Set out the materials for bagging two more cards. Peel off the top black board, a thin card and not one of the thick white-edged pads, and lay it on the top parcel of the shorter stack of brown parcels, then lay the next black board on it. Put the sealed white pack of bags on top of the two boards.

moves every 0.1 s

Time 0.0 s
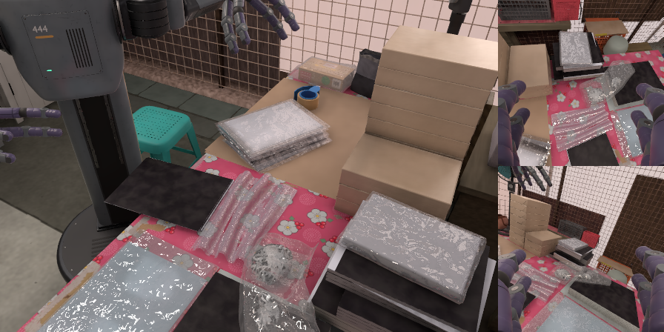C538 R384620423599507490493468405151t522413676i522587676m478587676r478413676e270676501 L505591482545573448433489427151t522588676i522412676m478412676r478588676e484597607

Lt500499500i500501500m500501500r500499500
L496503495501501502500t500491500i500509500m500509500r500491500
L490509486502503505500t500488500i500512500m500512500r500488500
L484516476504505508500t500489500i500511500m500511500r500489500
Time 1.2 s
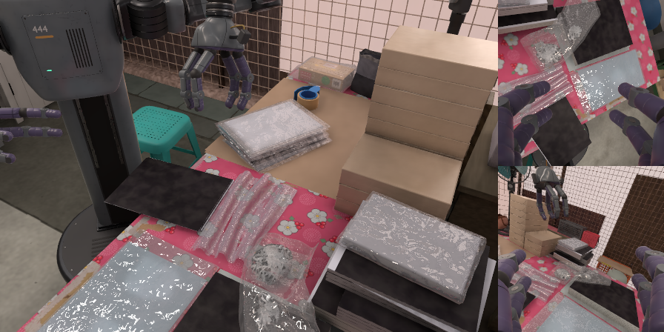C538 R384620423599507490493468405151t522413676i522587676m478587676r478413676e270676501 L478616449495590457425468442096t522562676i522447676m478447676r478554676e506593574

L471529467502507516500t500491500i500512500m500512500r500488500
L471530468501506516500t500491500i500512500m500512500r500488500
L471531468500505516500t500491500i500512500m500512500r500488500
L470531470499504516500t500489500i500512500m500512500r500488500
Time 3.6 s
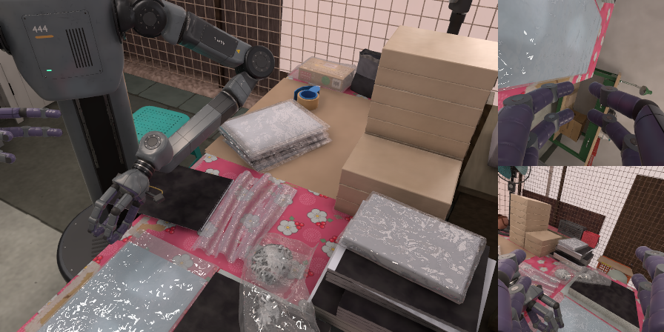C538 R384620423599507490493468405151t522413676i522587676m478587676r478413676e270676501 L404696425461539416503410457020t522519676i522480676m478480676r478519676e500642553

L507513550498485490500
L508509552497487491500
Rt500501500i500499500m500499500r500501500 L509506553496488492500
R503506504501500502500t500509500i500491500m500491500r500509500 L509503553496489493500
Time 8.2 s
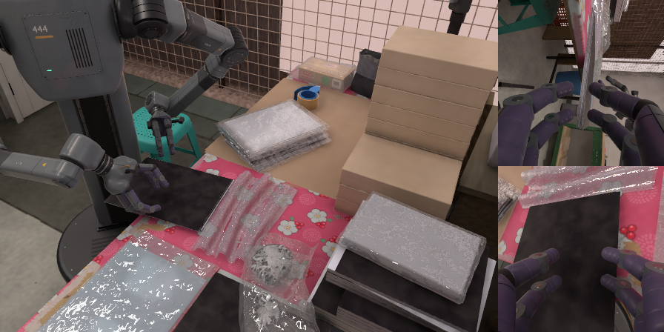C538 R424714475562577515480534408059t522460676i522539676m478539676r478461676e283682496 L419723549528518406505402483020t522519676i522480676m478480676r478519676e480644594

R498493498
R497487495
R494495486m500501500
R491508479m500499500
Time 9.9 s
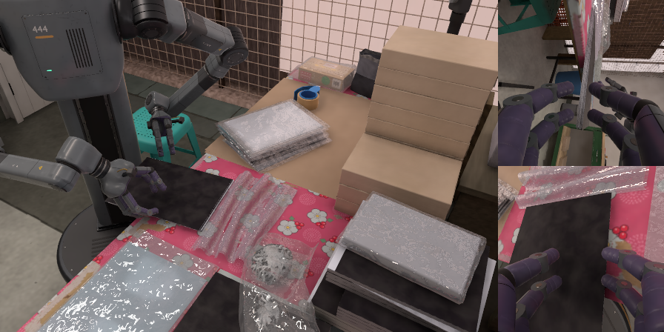C538 R423714472562577515480534408059t522460676i522539676m478540676r478461676e282681495 L419723549528518406505402483020t522519676i522480676m478480676r478519676e480644594

R509500515
R510500517
R511500519
R512500522m500499499e510505510
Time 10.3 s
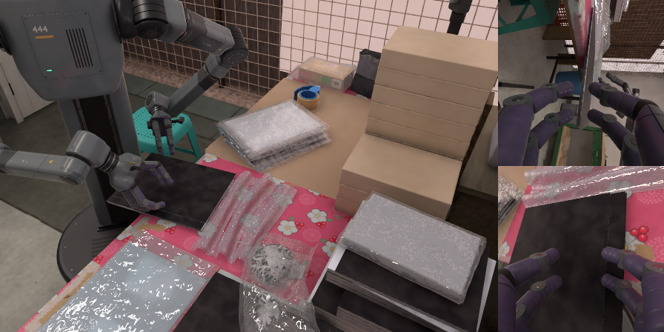C538 R427714480562577515480534408059t522460676i522539676m478540676r478461676e285682496 L419723549528518406505402483020t522519676i522480676m478480676r478519676e480644594

R511500520e510505511
R509500517
R505500509
R501500503
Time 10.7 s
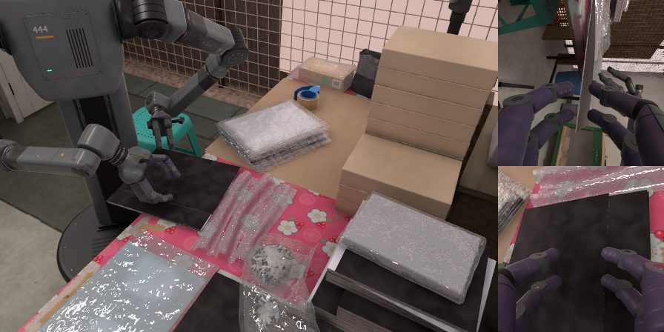C538 R431714487562577515480534408059t522460676i522539676m478540675r478461676e288684500 L419723549528518406505402483020t522519676i522480676m478480676r478519676e480644594

hold
R500500500
R500499498m500500501 L499500499
R496495490 L496500494
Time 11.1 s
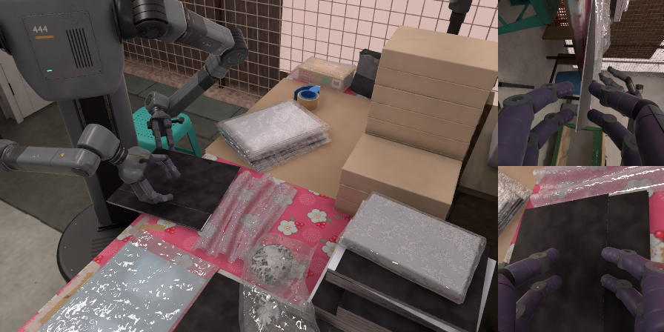C538 R431714486562577515480534408059t522460676i522539676m478540676r478461676e288684500 L418724549528518406505402483020t522519676i522480676m478480676r478519676e480644594

R491491479 L492500489500499500500
R485488467 L491500487500498500500
R481485458e493494484 L491500488t500496500i500504500m500504500r500495500
R480484454e493494483 L495500493t500495500
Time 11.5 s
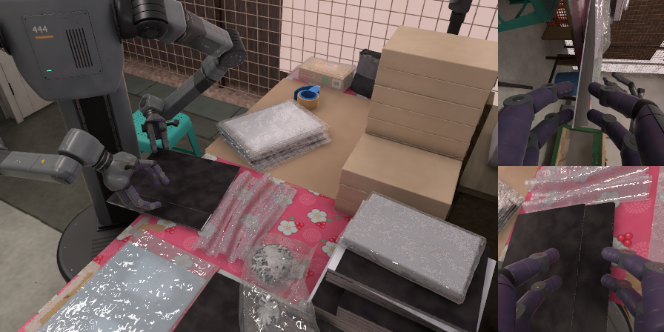C538 R424708471562577515480534408059t522460676i522539676m478540676r478461676e285682494 L415723544530518406505402483017t522518676i522482676m478482676r478518676e478646594

R480485454e494493481 Li500505500m500505500r500495500
R480485454e494493480 Lt500495500i500505500m500505500r500494500
R480484454e495492480 Lt500495500i500505500m500505500r500495500
R480484454e496492481 Li500505500m500505500r500494500
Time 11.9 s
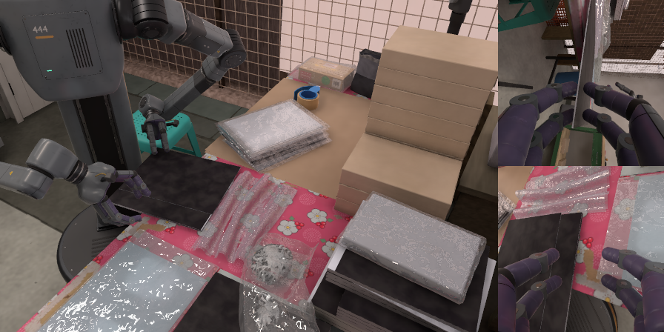C538 R415701450562577515480534408059t522460676i522539676m478540676r478461676e282679485 L415723544530518406505402483005t522511676i522487676m478487676r478511676e478646594

R481485456e497492482 Lt500495500i500505500m500505500r500494500
R485489466e499494485 Lt500495500i500505500m500505500r500495500
R490492476500501501500e500496490 Lt500498500i500501500m500501500r500499499
R494496488 Lt500492495i500515493m500514493r500485492
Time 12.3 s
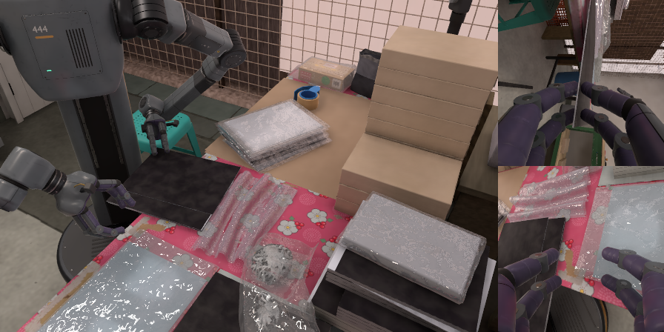C538 R409696436562577515480534408059t522460676i522539676m478540676r478461676e281676479 L415723544530518406505402483000t522508676i522489677m478489677r478509677e478646594

R498498496500500500500 Lt500483490i500528484m500528484r500472484
Lt500476485i500537476m500537476r500463476
Li500536478m500535478r500464478
Lt500478487i500535478r500465478
hold
L500498500
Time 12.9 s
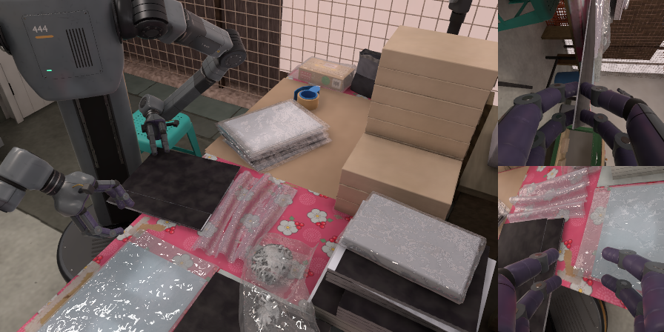C538 R409696436562577515480534408059t522460676i522539676m478540676r478461676e281676478 L415723544530517406505402483000t522506674i522491675m478491675r478506675e478646594

L500488499m500535478
L501477498
L502467496
L504460494499500498500
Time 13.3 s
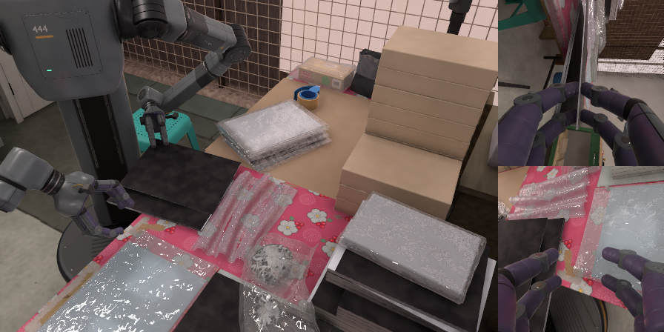C538 R409696436562577515480534408059t522460676i522539676m478540676r478461676e281676478 L415712542530518406505402483000t522506674i522492675m478492675r478506675e482642593

L509458490497502495500
L515460485494504492500
L520465480492506489500
L524469477490508487500
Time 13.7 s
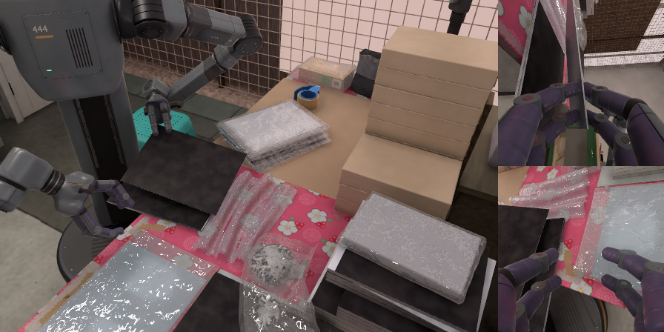C538 R409696436562577515480534408059t522460676i522539676m478540676r478461676e281676479 L422695535525507403491401490000t522507674i522492674m478492674r478507675e492632588

L526470476489508486500i500534480m500533480
L527471476490508485500
L530472474491508485500
L534472473492508486500
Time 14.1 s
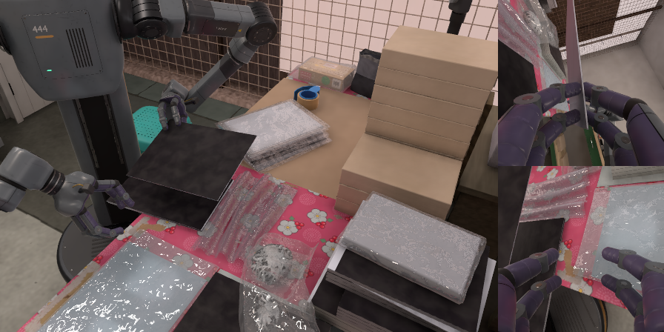C538 R409696436562577515480534408059t522460676i522539676m478540676r478461676e281676479 L435682524512491401469405505000t522507674i522492674m478492674r478507675e503618577

L537474473494507488500
L539477473496507489500
L541480474497506490500
L543482475498504492500
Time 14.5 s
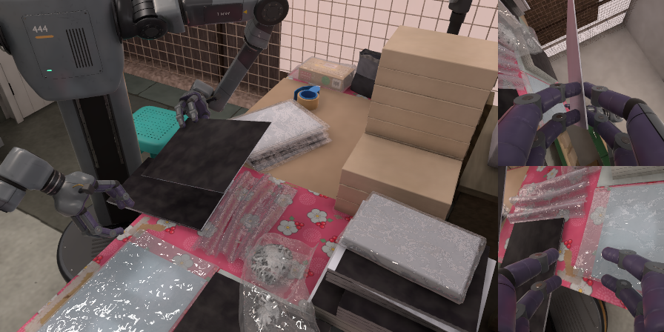C538 R409696436562577515480534408059t522460676i522539676m478540676r478461676e281676479 L452672512499486401456411513000t522507674i522492674m478492674r478507675e510596561

L546485477500503494500
L548487479502502496500
R500500500 L549490482503500498500
L550492484503499500500
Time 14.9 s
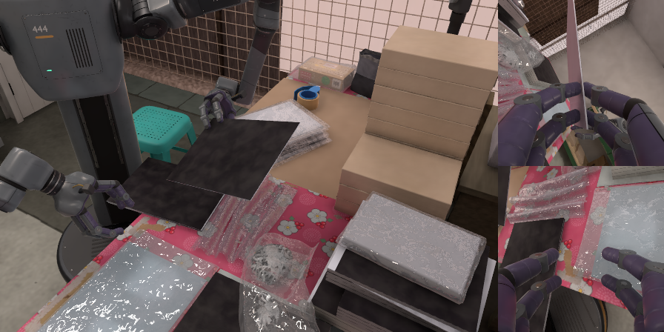C538 R409696436562577515480535408059t522460676i522539676m478540676r478461676e281676478 L473666503495490401452413511000t522507674i522492674m478492674r478507675e508576549

L551494487503498501500
L552495490503497502500
L552496493502496504500e493482503
L552496496502495505500e493486509
